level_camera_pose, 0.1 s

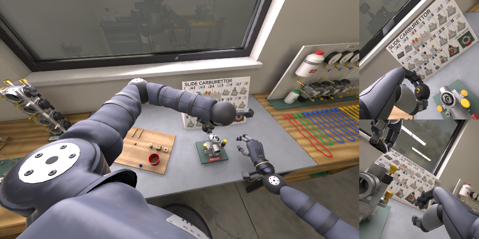R 317 559 331, -16 70 70, 5 -70 72, 23, tips 15 28 124, 24 66 125, 6 66 126, -10 40 66, -21 39 60. L 129 444 352, 0 100 0, 11 0 -99, 38, tips 15 -19 124, 24 -72 125, 6 -72 125, -10 -42 56, -22 -42 51. Base. Head 32 48. Camera 631, 0 74 67, 100 0 0
R579640333484570570505430572023t500500500i500500500m500500500r500500500l500500500 L532611338500600500511500401038t500500500i500500500m500500500r500500500l500500500 B500500500 E500500

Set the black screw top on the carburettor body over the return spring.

Rt499500500i500501500m499500500 L539609334500600500528500404023t502478495i498512497m500510497l501501500
